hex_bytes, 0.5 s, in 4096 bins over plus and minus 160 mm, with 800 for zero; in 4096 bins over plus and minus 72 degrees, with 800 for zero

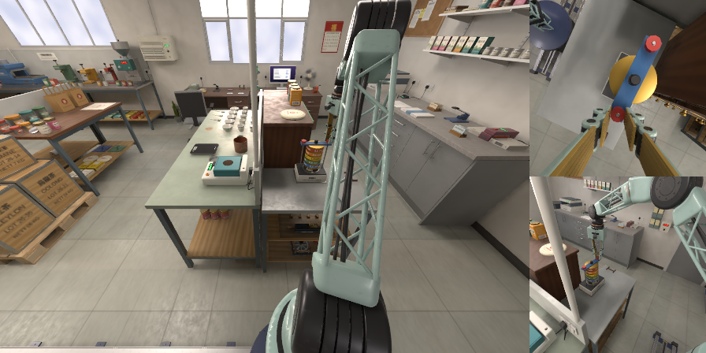R 400 505 995, 0 100 0, -31 0 95, 28. Base. Camera 805, 0 63 78, 100 0 0

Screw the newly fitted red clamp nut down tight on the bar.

7FD809802807800D05FD9800800800
